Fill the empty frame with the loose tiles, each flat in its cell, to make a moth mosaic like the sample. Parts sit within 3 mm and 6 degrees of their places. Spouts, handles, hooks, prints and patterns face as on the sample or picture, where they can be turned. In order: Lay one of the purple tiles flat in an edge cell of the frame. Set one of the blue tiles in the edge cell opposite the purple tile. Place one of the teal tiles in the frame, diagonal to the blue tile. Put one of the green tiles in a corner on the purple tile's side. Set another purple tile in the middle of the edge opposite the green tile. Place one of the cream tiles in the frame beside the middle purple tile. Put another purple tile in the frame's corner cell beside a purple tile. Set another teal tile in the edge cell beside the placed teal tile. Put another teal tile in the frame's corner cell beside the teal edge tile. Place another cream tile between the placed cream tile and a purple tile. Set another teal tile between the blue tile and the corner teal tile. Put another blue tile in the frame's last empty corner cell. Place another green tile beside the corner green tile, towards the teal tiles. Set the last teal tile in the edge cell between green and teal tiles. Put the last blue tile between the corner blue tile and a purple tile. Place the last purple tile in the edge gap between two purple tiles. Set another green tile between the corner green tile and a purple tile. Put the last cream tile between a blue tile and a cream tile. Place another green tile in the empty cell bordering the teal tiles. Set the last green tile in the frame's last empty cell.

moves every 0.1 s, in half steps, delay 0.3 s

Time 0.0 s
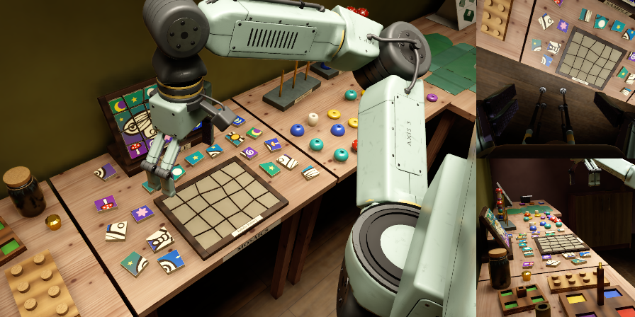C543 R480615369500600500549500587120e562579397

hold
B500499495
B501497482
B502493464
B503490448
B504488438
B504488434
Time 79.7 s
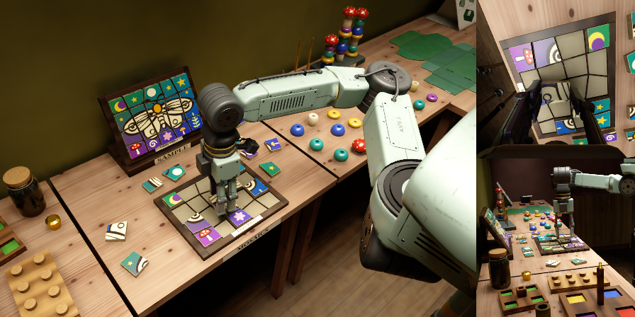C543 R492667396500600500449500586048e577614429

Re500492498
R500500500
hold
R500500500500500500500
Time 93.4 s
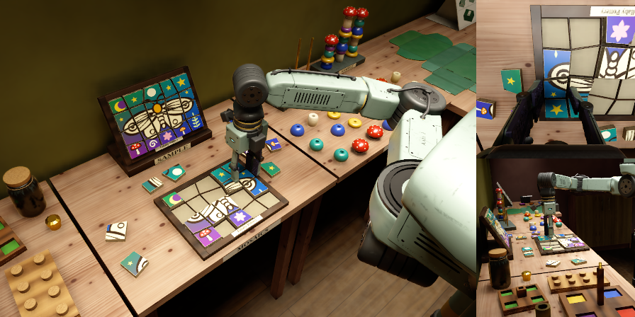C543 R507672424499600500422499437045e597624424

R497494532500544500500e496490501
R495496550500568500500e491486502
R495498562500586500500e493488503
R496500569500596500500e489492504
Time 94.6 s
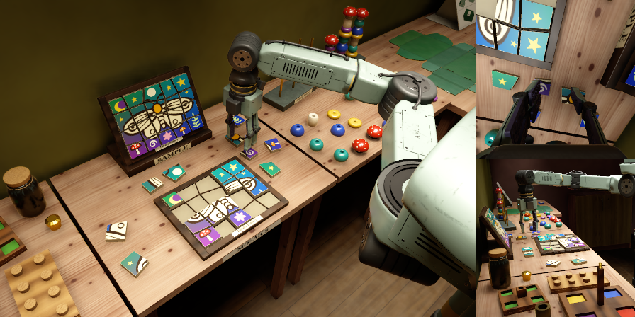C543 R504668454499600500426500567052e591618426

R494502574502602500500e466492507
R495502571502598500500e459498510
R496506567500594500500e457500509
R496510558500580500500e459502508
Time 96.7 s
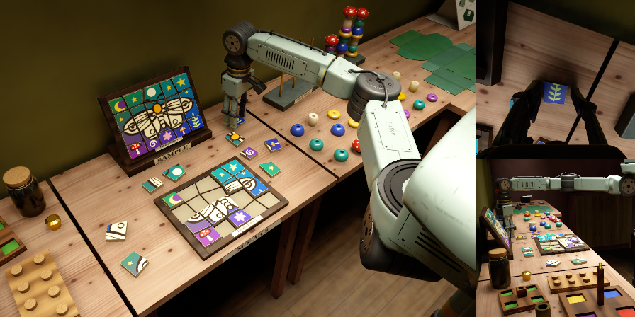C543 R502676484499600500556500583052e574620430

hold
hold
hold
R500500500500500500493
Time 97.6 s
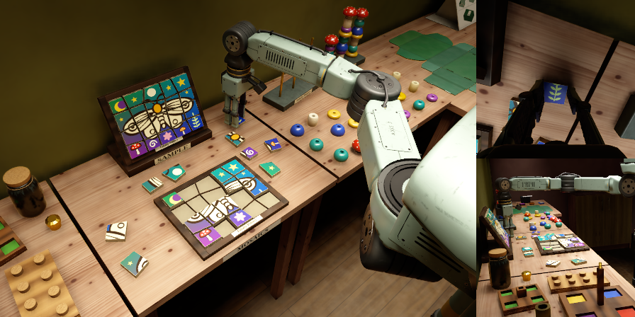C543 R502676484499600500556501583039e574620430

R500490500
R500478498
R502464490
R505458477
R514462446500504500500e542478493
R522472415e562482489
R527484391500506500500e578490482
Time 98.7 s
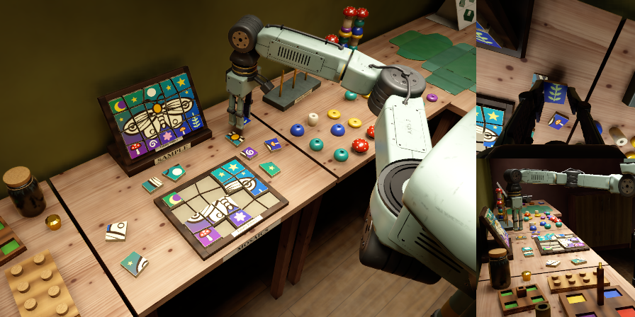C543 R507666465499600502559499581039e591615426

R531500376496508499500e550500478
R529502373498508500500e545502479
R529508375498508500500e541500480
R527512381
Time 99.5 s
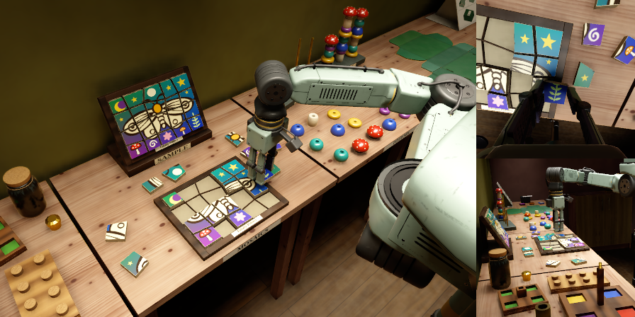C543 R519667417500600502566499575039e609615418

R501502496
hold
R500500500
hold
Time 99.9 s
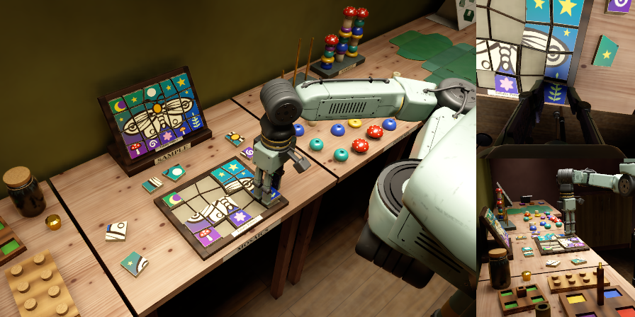C543 R521670407500600500567500574039e611616417

R498508500
R498516500500502500500
R498520500
R500516502
R500510500
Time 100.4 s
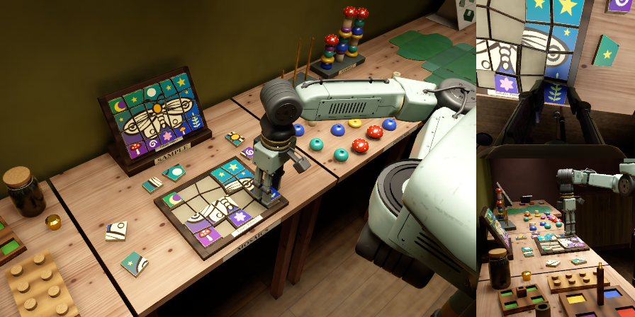C543 R521670407500600500567500574039e611617417

R500506500502500500510
R500504500502500500505
hold
hold
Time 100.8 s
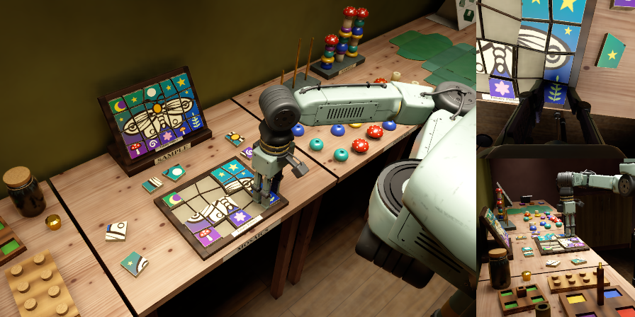C543 R521673407500600500568500573039e611619417

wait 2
R500490500
R500480500
R500476508500502500500e502484498
R503482523500506500500e507486495
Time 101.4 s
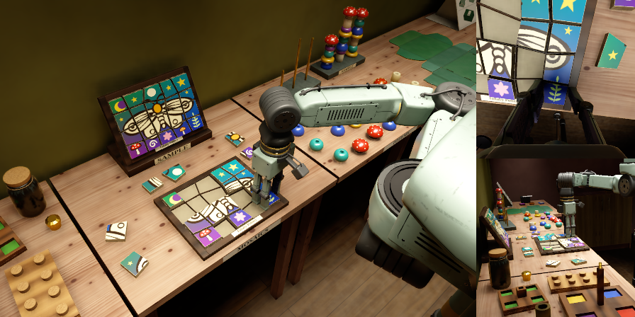C543 R521674407500600501568500573044e611619417

R508490559500512500500e512496492
R511496590500518500500e516502491
R514502607500520500500e509502494
R514504607500520500500e505500497
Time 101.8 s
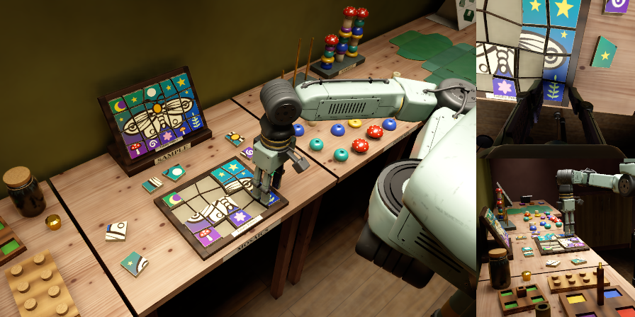C543 R521670409500600501569500572045e611616417

R510506576500514500500
R507506542500508500500
R503504517502504500500
hold
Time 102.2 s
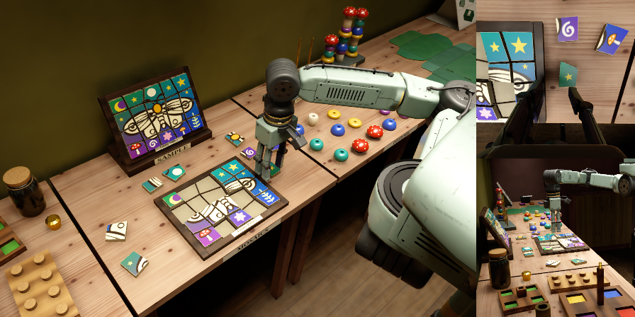C543 R524670429500600500578500562045e613617416

hold
hold
R498516500
R498532500
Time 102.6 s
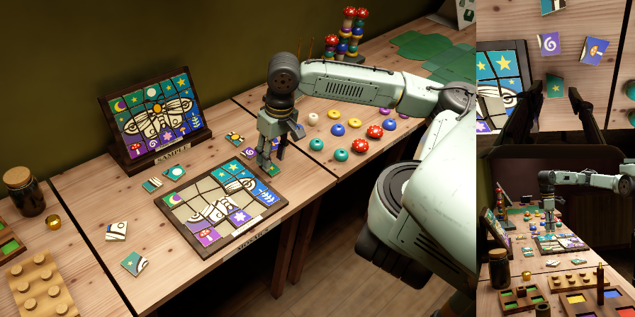C543 R525671434499600500581501559045e613617415

R498532500
R498518500
R500508498
hold
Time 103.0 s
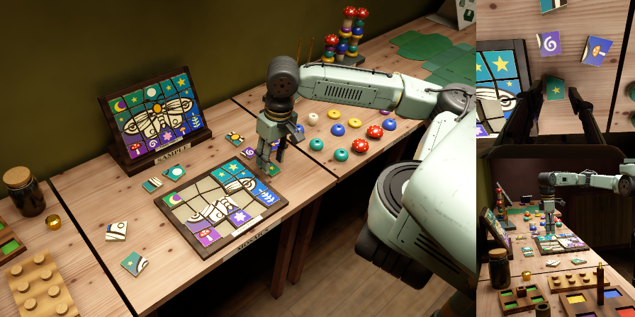C543 R524674434499600500581500559045e613619416

hold
R500498500500500500484
hold
hold
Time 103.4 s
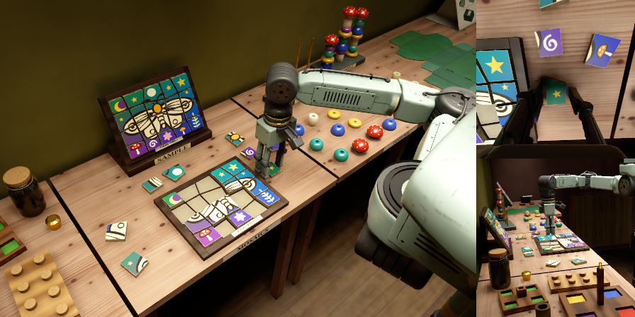C543 R524676434499600500581500559045e613621416

hold
hold
hold
R500500500500500500493
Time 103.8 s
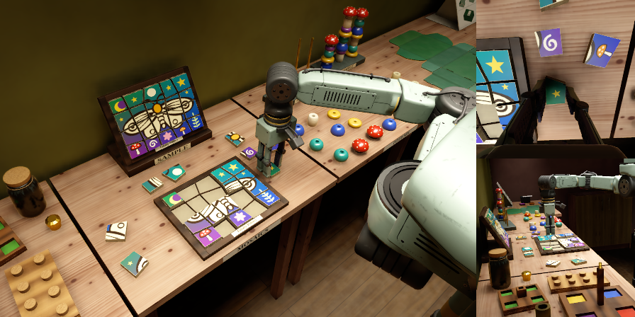C543 R524676434499600500581500559034e613620416

R500500500500500500504
hold
hold
hold
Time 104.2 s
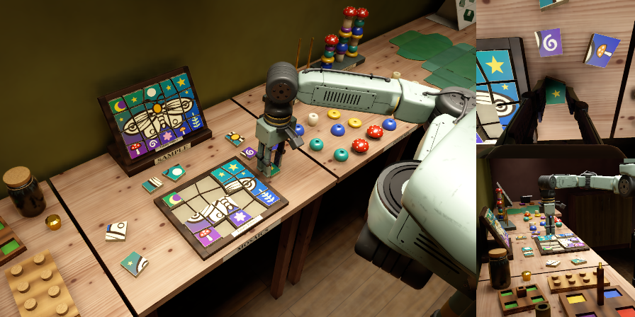C543 R524676434499600500581500559034e613620416

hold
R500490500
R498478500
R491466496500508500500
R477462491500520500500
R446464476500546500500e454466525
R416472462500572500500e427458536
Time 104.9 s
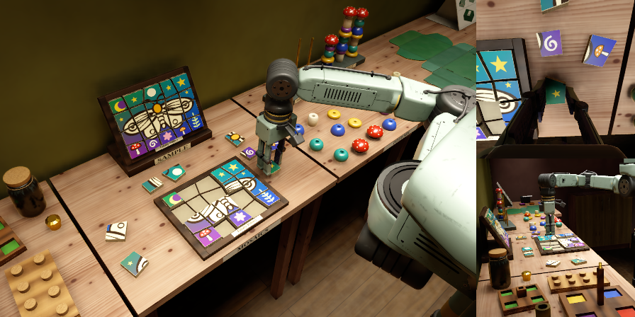C543 R524672434499600500582500558034e612619416

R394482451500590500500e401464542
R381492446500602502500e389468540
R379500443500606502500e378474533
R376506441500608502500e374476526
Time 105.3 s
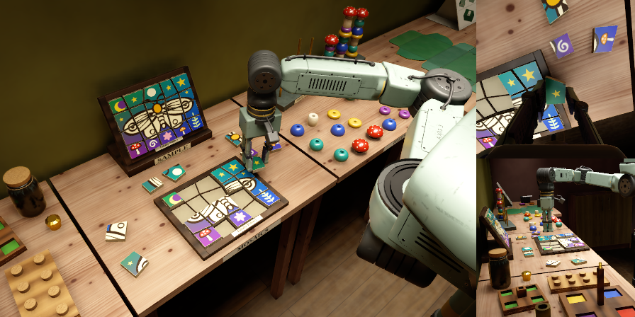C543 R511667428500600501597500524034e604613420

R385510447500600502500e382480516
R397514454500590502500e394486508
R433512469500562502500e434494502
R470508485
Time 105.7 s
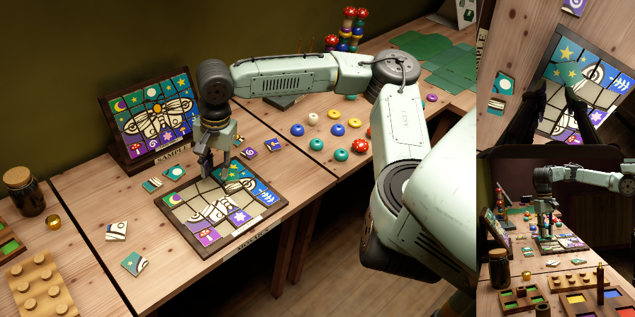C543 R486667417500600500588500453029e579607428

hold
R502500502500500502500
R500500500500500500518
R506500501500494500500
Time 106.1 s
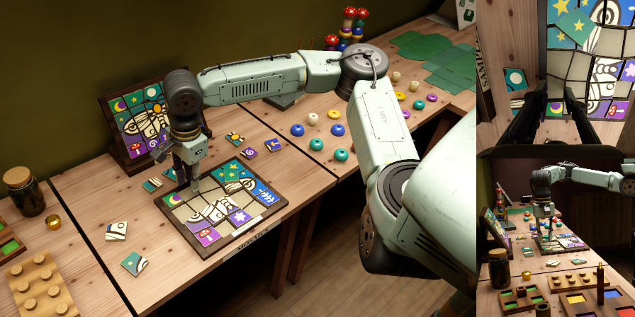C543 R475669411500600500566500425028e563605428

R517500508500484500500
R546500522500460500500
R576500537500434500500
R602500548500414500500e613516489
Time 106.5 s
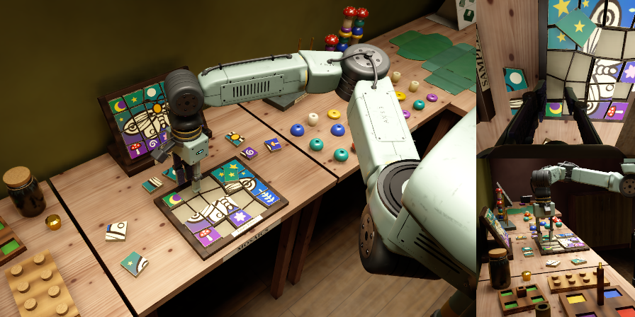C543 R475669412500600500568500427035e564605428

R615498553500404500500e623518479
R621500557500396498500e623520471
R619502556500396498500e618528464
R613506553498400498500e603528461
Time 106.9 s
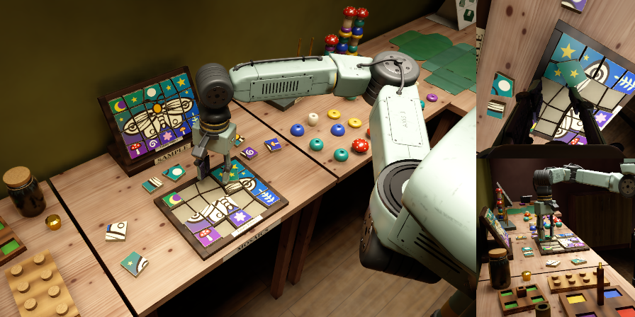C543 R492669419499600500595501467046e579608428

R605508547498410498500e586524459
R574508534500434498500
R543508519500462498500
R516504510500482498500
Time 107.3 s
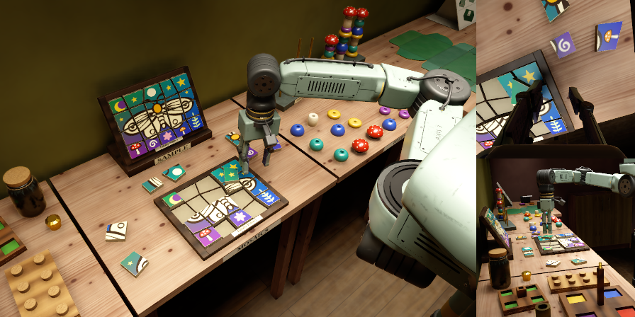C543 R516669430499600500593501537046e604614420

R505502503
hold
hold
R498492500
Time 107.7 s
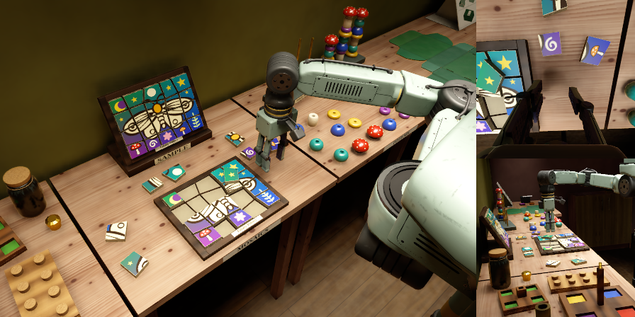C543 R524670434500600500580500560046e613617416

R498484500
R491482496500506500500
R477484491500514500500
R444488476500532500500
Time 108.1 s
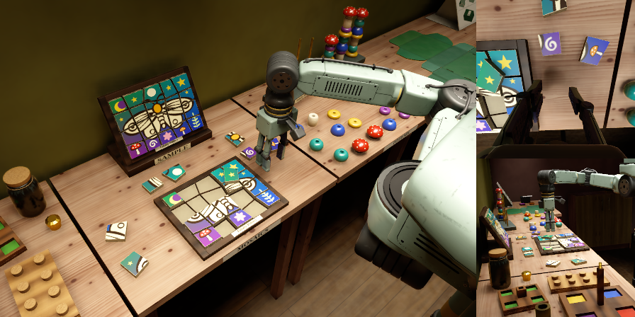C543 R524669434500600500580500559046e613616416

R414492463502550500500e425478537
R399496454502560500500e408474540
R403498455500560500500e409474534
R427498466500544502500
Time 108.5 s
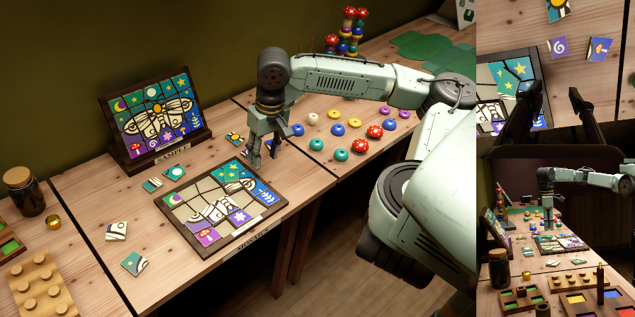C543 R517666431500600500589500546046e608614418

R461500483500524502500
R485500495500510502500
hold
hold
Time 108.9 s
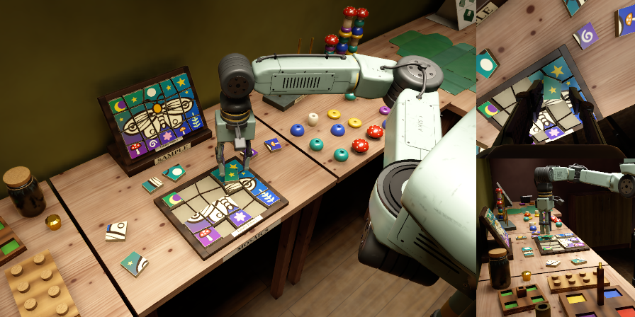C543 R499666423500600501599499512046e590609425

hold
R502514500
R504528501500498500500
R504528501
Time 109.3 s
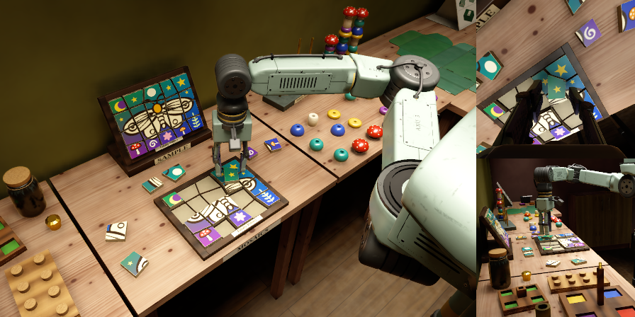C543 R498666423500600500600500510046e589609426

R502516498
R500508498
hold
hold
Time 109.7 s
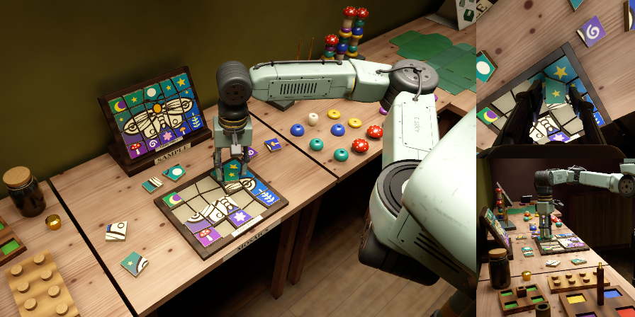C543 R499670423500600500599500510046e589611426

R500498500500500500483
hold
hold
hold
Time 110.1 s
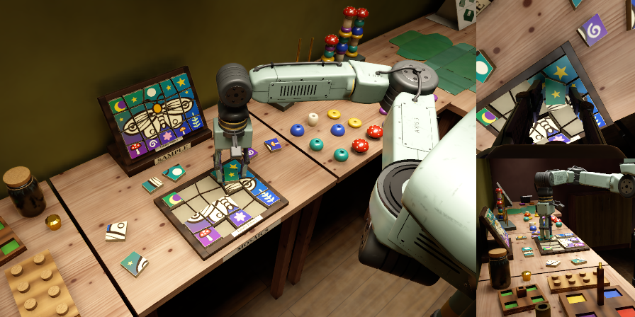C543 R499671423500600500599500510046e589612426

hold
hold
R500500500500500500493
R500500500500500500504
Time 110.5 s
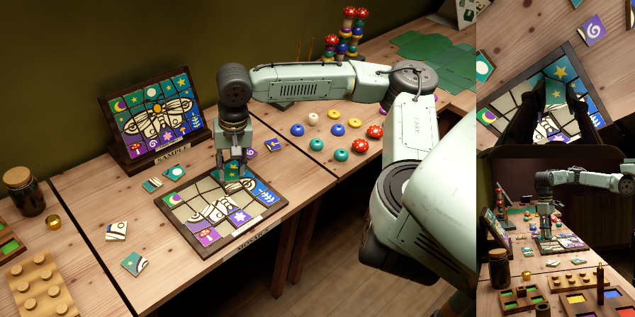C543 R499671423500600500599500510034e589612426

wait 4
R500490500
R498480500
R494480499500506500500
R485486493500516500500e481484502
